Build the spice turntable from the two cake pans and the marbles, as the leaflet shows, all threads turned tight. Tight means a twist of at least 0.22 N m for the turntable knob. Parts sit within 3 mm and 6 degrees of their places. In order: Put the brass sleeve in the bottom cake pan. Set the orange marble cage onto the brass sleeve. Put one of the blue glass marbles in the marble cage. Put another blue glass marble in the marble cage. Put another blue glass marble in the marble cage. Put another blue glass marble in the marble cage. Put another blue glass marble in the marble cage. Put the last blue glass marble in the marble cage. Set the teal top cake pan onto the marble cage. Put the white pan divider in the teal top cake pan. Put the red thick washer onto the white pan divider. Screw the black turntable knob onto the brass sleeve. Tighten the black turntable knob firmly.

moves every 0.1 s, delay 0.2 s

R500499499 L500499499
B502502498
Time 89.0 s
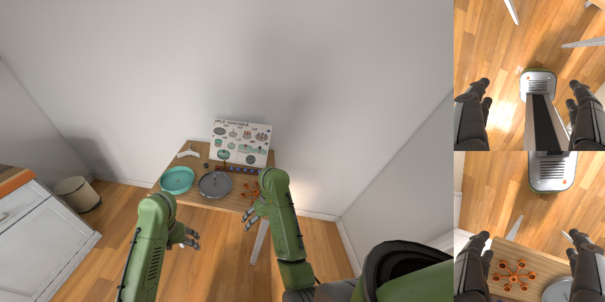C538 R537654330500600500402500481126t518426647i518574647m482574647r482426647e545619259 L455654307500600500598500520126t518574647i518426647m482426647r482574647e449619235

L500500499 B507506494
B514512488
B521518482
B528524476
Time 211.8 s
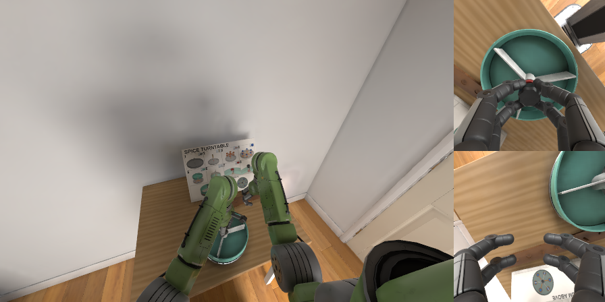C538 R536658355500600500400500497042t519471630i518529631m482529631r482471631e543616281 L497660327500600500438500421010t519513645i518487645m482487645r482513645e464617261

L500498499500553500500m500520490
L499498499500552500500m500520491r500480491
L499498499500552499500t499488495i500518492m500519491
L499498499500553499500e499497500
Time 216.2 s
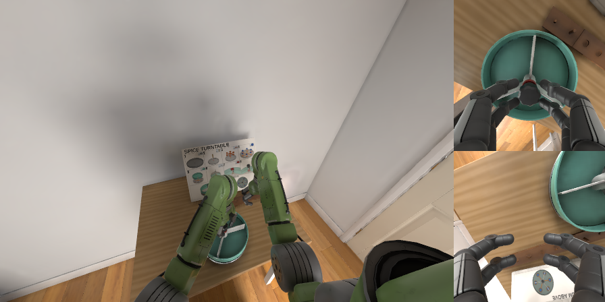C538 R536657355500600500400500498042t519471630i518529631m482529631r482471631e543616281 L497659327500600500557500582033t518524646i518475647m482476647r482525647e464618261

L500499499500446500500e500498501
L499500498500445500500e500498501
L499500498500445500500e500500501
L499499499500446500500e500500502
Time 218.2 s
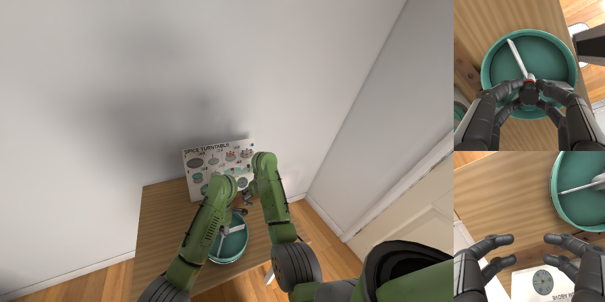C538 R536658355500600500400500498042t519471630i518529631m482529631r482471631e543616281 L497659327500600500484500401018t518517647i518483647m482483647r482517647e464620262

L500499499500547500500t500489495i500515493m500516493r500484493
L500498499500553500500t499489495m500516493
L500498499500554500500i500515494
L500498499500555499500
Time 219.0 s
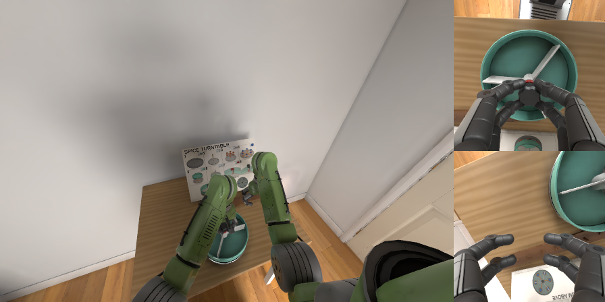C538 R536658355500600500400500498042t519471630i518529631m482529631r482471631e543616281 L497659327500600500401500487012t519513646i518486645m482486645r482514645e463614260

L499498499500554500500e500499501
L499498499500554500500e500501501
L500498499500555500500e500501501
L500498499500555500500e500499501
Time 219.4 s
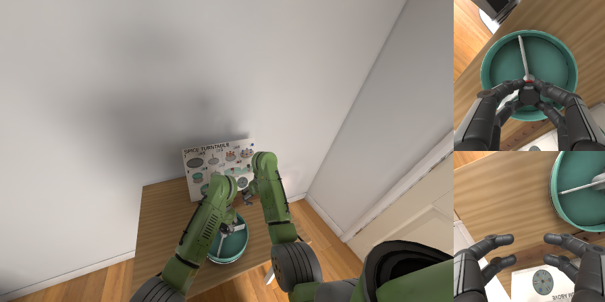C538 R536657355500600500400500498042t519471630i518529631m482529631r482471631e543616281 L497658327500600500420500561012t519513646i518486645m482486645r482514645e463612260

L499498499500554500500e500499501
L499498499500554500500e500500501
L500498499501555500500e500500500
L499498499501555499500e500499500
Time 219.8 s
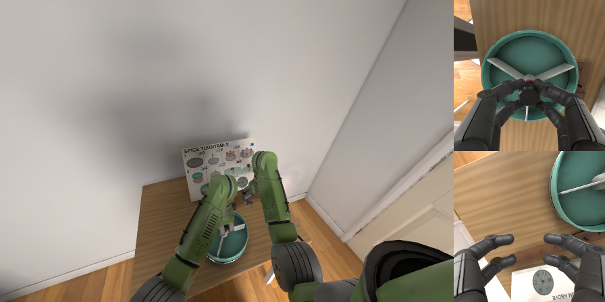C538 R536657355500600500400500498042t519471630i518529631m482529631r482471631e543615281 L497659327500600500477500597012t519513646i518486645m482486645r482514645e463612260

L499498499500554499500e500499501
L499499499500554500500e501500502
L500499499500554500500e501500501
L500498499500555500500i501514494m501515494r501486495e500500501
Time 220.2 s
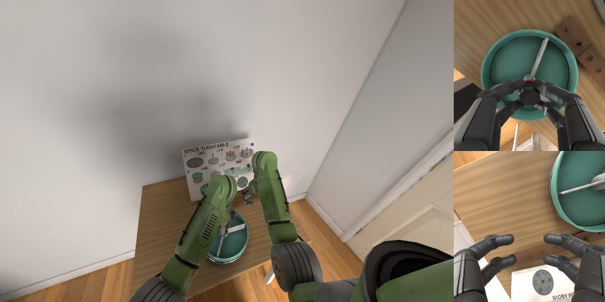C538 R536657355500600500400500498042t519471630i518529631m482529631r482471631e543615281 L497659327500600500553500585012t519513646i518486645m482486645r482514645e463612260

L499498499500555500500e500500501
L500499499500554500500e500499501
L500499499500554500500e500499501
L499499499500555499500
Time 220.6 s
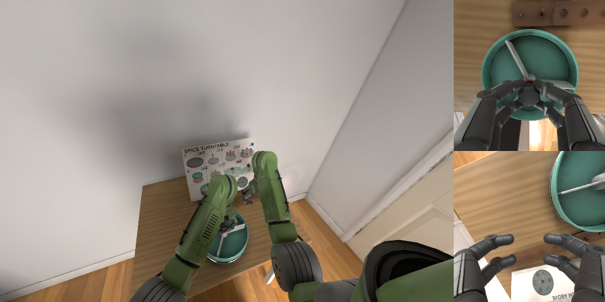C538 R536657355500600500400500498042t519471630i518529631m482529631r482471631e543615281 L497658327500600500599500512012t519513646i518486645m482486646r482514646e463612260

L499499499500555499500t500495498i500508497m500508497r500493497e499496500
L500499499500554500500t500499500i500501500m500501500r500499500e500498500
L500499499500544500500t500501500i500499500m500499500r500501500
L500499499500524500500t500501500i500499500m500498500r500501500
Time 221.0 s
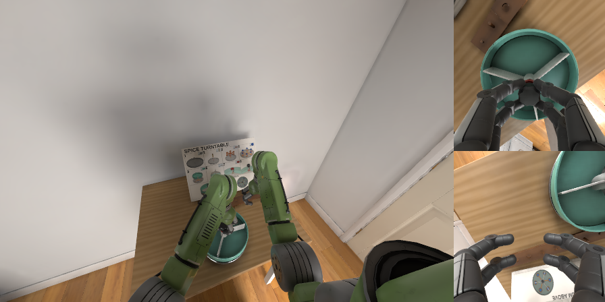C538 R536657355500600500400500497042t519471630i518529631m482529631r482471631e543615281 L497659327500600500584500446012t519514646i518486646m482486646r482514646e463611260

Lt500502500i500498500m500498500r500502500
Lt500502500i500497500m500497500r500502500
Lt499508500i500492500m500492500r500508500
Lt499510500i500492500m500491500r500509500
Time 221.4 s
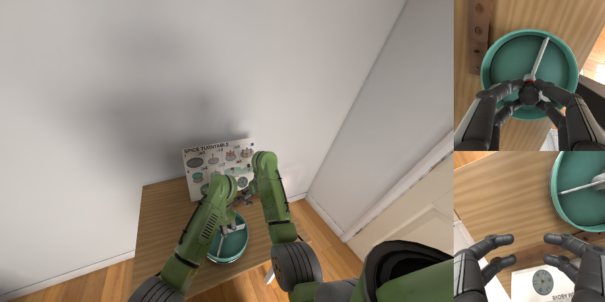C538 R536657355500600500400500498042t519471630i518529631m482529631r482471631e543615281 L497658327500600500555500417016t519515646i518484646m482484646r482516646e463611260

Lt499507500i500495500m500494500r500508500
Lt500502500r500503500
L499499499500492500500
L499499499500472500500
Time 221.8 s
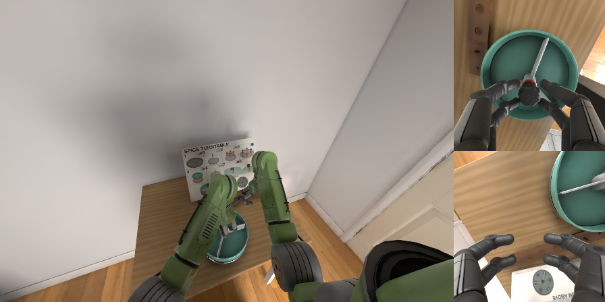C538 R536657355500600500400500498042t519471630i518529631m482529631r482471631e543615281 L497658327500600500556500417033t518525646i518476646m482475646r482525646e463611260

L499500499500454500500
L500500498500446500500
L500499499501445500500
L500499499501445500500
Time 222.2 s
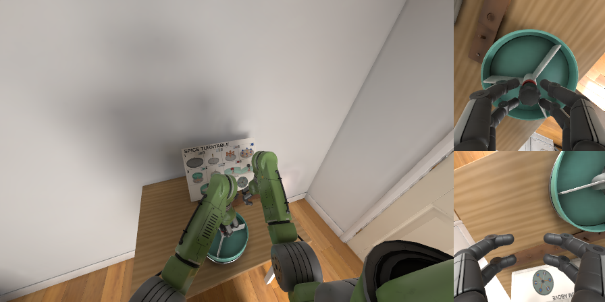C538 R536657355500600500400500498042t519471630i518529631m482529631r482471631e543615281 L497658327500600500582500442033t519525646i518476646m482475646r482525646e463612260

L499500499500446500500
L499500499500446500500
L499499499500446500500e501502502
L500499499500445500500
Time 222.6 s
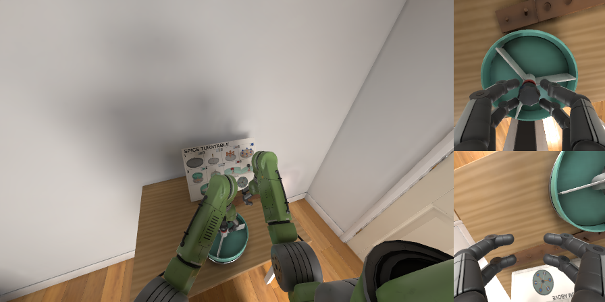C538 R536657355500600500400500498042t519471630i518529631m482529631r482471631e543615281 L497658327500600500598500518033t519524646i518476646m482475646r482525646e464617261

Re500500501 L499500498500445500500e500499501
L499500498500445500500e500499501
L500499499500446500500e500498501
L500500499500446500500e500500502
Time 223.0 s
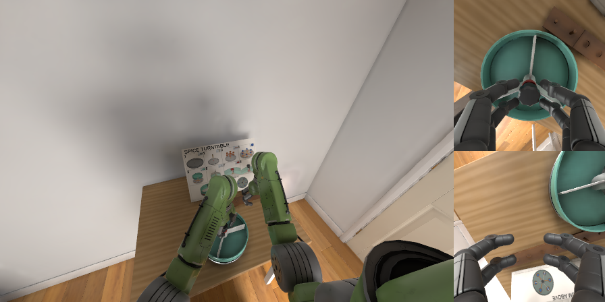C538 R536658355500600500400500497042t519471630i518529631m482529631r482471631e543616281 L497659327500600500556500583033t519524646i518476646m482475646r482525646e464619261

L500499499500445500500e500500502
L499500499500445500500e500500501
L499499499500446500500e500499501
L499499498500446500500e500500501
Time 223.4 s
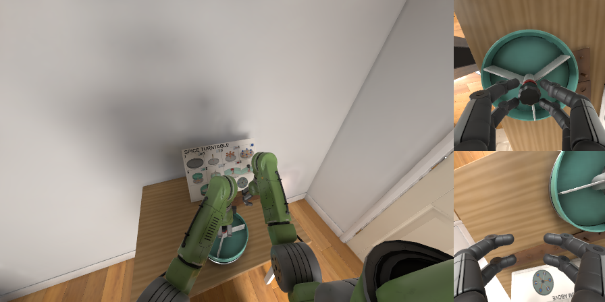C538 R536658355500600500400500498042t519471630i518529631m482529631r482471631e543617281 L497660327500600500480500598033t519524646i518476646m482475646r482525646e464619261

L499499499500445500500e500501502
L500500499500445500500e500500502
L500500499500445500500e500499501
L500499498500445500500e500500501
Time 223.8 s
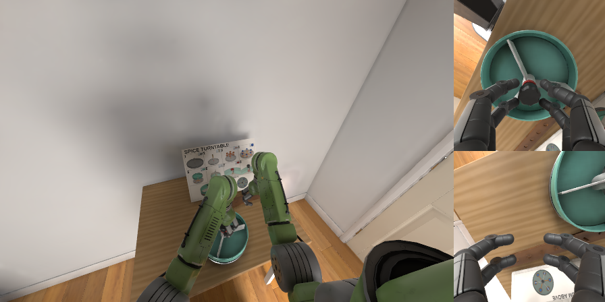C538 R536658355500600500400500498042t519471630i518529631m482529631r482471631e543616281 L497659327500600500416500555033t519524646i518476646m482475646r482525646e464619261

L499499499500446500500e500501501
L499499499500446500500e500500501
L499500499500445500500e500499501
L500500499500445500500e500500501
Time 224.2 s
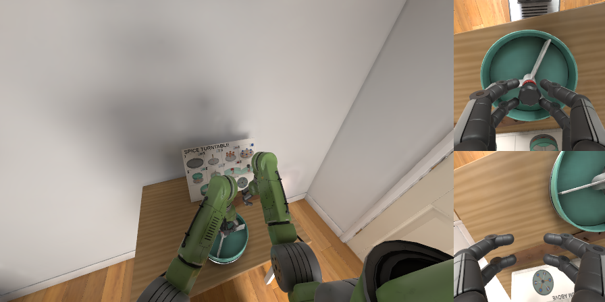C538 R536658355500600500400500498042t519471630i518529631m482529631r482471631e543616281 L497659327500600500402500478033t519524646i518476646m482475646r482525646e464619261

L500499498500445500500t500496500i500503500m500504500r500496500e500501501
L500499498500446500500t500491500i500509500m500509500r500491500e500500501
L499499499501454500500t500498500i500503500m500503500r500497500
L499500499501474500500t500490497i500516495m500516495r500485495
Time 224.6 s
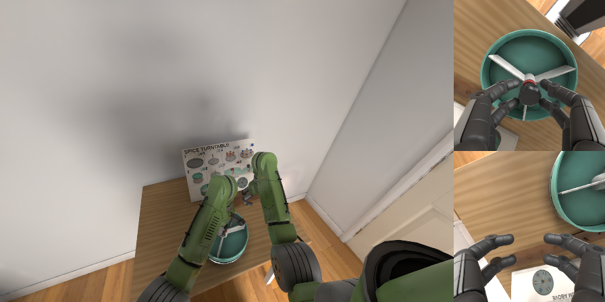C538 R536658355500600500400500498042t519471630i518529631m482529631r482471631e543616281 L497659327500600500447500415031t519524646i518476646m482476646r482524646e464619262

Lt500497500i500502500m500503500r500498500
L500499499500499500500i500497501m500499501r500501501
L500499499500508500500t500495498i500509497m500509497r500491497
L499500499500528500500t500484492i500526488m500526487r500474488
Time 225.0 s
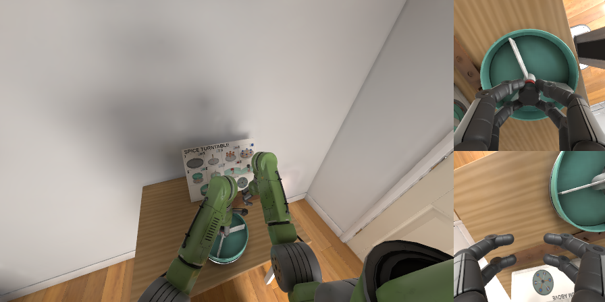C538 R536658355500600500400500497042t519471630i518529631m482529631r482471631e543616281 L497660327500600500487500401015t519516645i518485645m482484645r482516645e464620261

L499500499500546500500t500476486i500536479m500536478r500464478
L500499499500553500500t499479489i500532482m500533480r500467481
L499498498500554500500t499481490i500529483m500530482r500469482
L499498498500554500500i500528484m500529483
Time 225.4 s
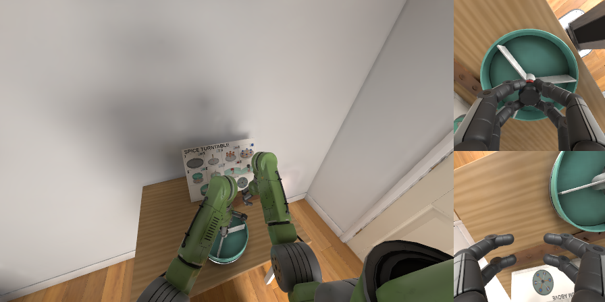C538 R536658355500600500400500498042t519471630i518529631m482529631r482471631e543616281 L497660327500600500453500412009t519513644i518488644m482488644r482514644e464619261

L499498499500554500500r500470483
L499498499500554500500t499482491i500528485m500528484
L499498499500554500500i500527485
L499498499500554500500r500471484e500497500
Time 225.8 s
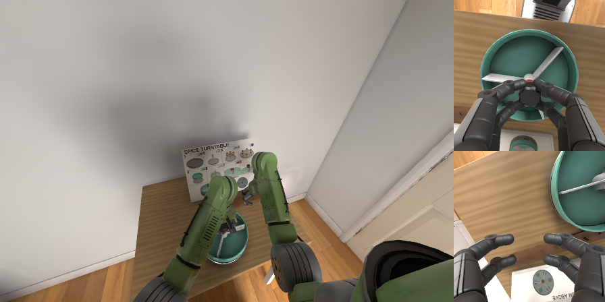C538 R536658355500600500400500498042t519471630i518529631m482529631r482471631e542616281 L497660327500600500404500471009t520512644i518488644m482488644r482514644e463615260

L499498499500553500500t499483491
L499498499500554500500m500527485e500501501
R499499499 L499498499500554500500
L499498499500554500500
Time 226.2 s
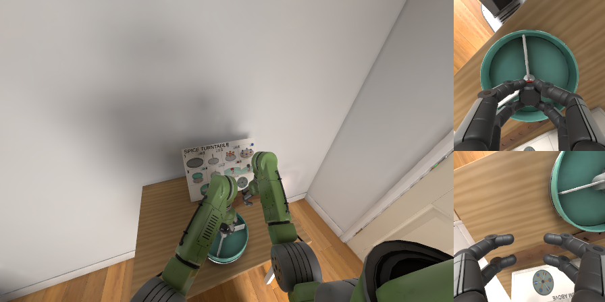C538 R536657355500600500400500498042t519471630i518529631m482529631r482471631e543616281 L497659327500600500411500546009t520512644i518488644m482488644r482514644e463612260

L499498500500554500500
L499498500500554499500
L500498500500554499500
L500498499501554500500
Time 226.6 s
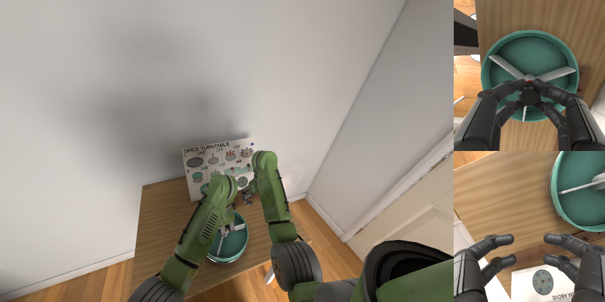C538 R536656355500600500400500498042t519471630i518529631m482529631r482471631e543615281 L497658327500600500470500595009t520512644i518488644m482488644r482514644e463610260

L500498499501554500500
L500498499500553500500t498483492i501526486r501471484
L500498499500553500500
L500498499500554500500
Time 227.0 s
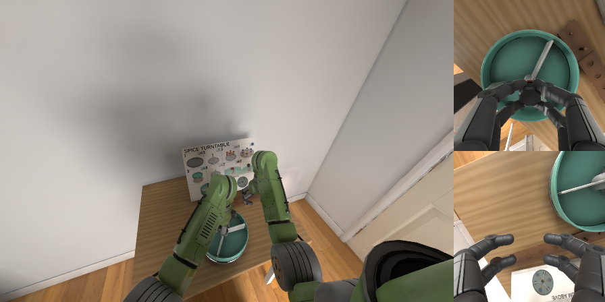C538 R536657355500600500400500498042t519471630i518529631m482529631r482471631e543616281 L497659327500600500546500589009t520512644i518488644m482488644r482513644e463607259

L500498499500554500500
L501498499500554499500
L501498499500554499500
L500499499500554500500t499484492i501525487m501527485r501472485
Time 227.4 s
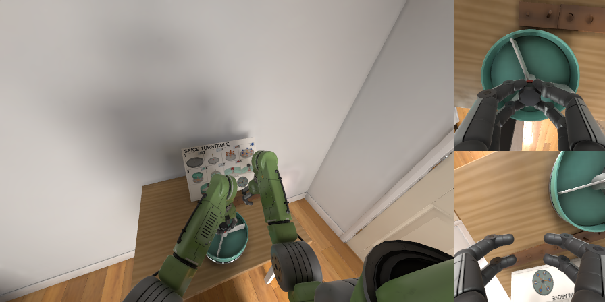C538 R536657355500600500400500498042t519471630i518529631m482529631r482471631e543615281 L497659327499600500595501531009t519512644i518488644m482488644r482513644e463607259

L500499499500554500500t499490496i501516493m501517492r501482492
L500498498500554500500t500498499i500503499m500503499r500497499
L500499498500546500500t500501500i500499500m500499500r500501500
L500499498500526500500t500501500i500499500m500499500
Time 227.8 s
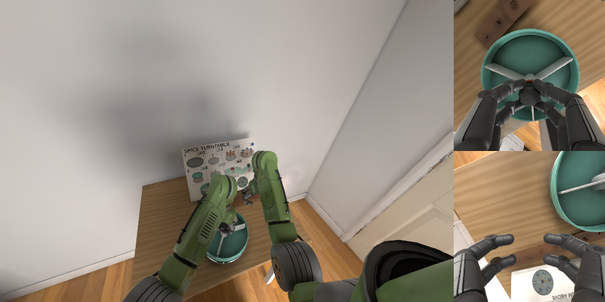C538 R536657355500600500400500498042t519471630i518529631m482529631r482471631e543616281 L497659327500600500589500455009t519513644i518488645m482487645r482514644e463607259

Lt500502500i500499500m500499500r500501500
Lt499503500i500499500m500499500r500502500
Lt499508500i500493500m500493500r500507500
Lt499510501i500491500m500491500r500509501
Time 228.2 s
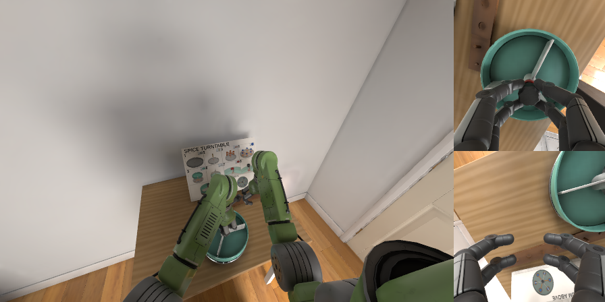C538 R536657355500600500400500498042t519471630i518529631m482529631r482471631e543616281 L497658327500600500562500422014t520514645i518485645m482485645r482516645e463607259

Lt499507502i500490501m500490501
L499500499500498500500i500495501m500495501r500503501e501503502
L499500499500481500500t500500501i500499501m500499501r500501501
L499499499500460500500
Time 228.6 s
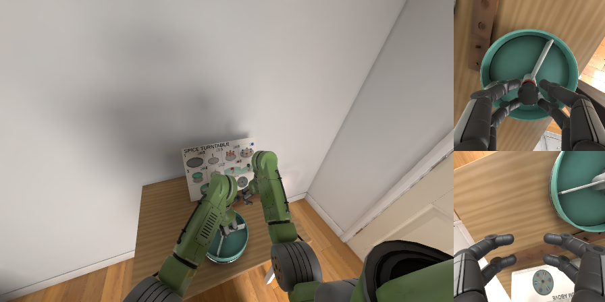C538 R536657355500600500400500498042t519471630i518529631m482529631r482471631e543616281 L497658327500600500563500422032t519524646i518476646m482477646r482523646e463607259

L500499499500448500500
L500499499500445500500
L500499499500445500500
L499499499500445500500
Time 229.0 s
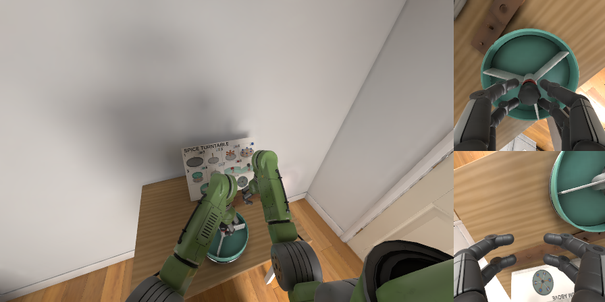C538 R536656355500600500400500497042t519471630i518529631m482529631r482471631e543615281 L497658327500600500591500460033t518524647i518475646m482475647r482525647e463609260

L499499499501446500500
L500499499501446500500
L500499499500445500500
L499499499500445500500
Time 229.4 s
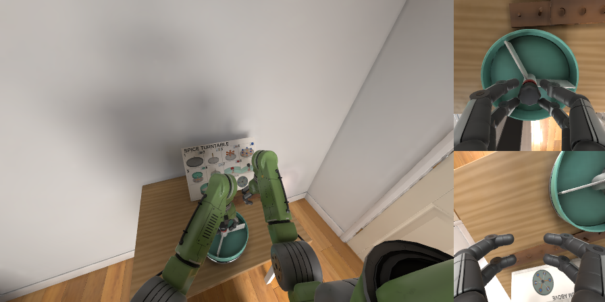C538 R536656355500600500400500497042t519471630i518529631m482529631r482471631e543615281 L497658327500600500593500537033t519524647i518475646m482476647r482525647e463614260

L499500499500446500500e501502502
L500499499500446500500e500498502
L500499499500445500500e500498501
L499500499500445500500e500500501
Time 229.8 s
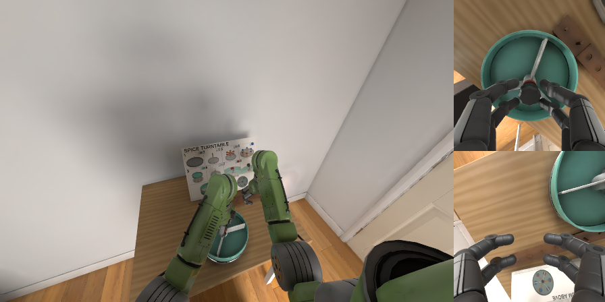C538 R536656355500600500400500498042t519471630i518529631m482529631r482471631e543615281 L497658327500600500538500592033t519524647i518475646m482476647r482525647e464618261

L499499499500446500500e500499501
L499499499500446500500e500499501
L500499499500445500500
Re500501501 L500499499500445500500e500500501
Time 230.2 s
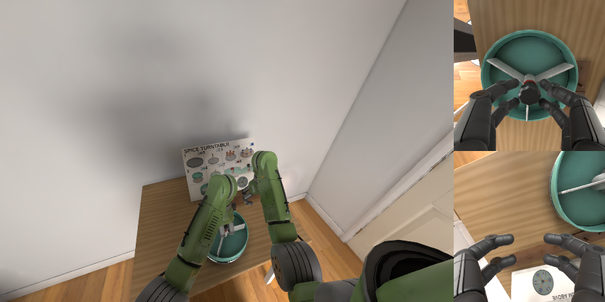C538 R536657355500600500400500498042t519471630i518529631m482529631r482471631e543616281 L497658327500600500461500592033t519524647i518475646m482476647r482525647e464618261

L500499499500445500500e500498501
L499499498500445500500e500499501
Re500502501 L499500498500445500500e500499500
L499499499500446500500e500499501
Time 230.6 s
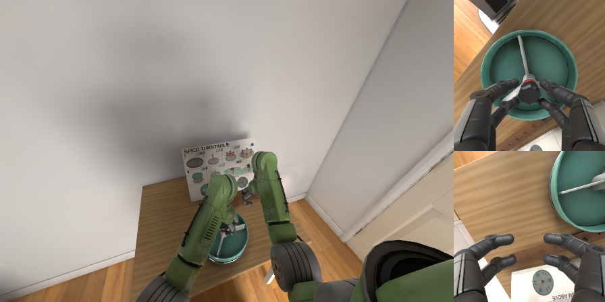C538 R535657355500600500400500497042t519471630i518529631m482529631r482471631e543617281 L497659327500600500404500527033t519524647i518475646m482476647r482525647e464618261

L500499499500446500500e500500502
L500499499500445500500e500500501
L500499498500445500500e499499501
L499499499500445500500t500498500i500502500m500502500r500498500e499500501
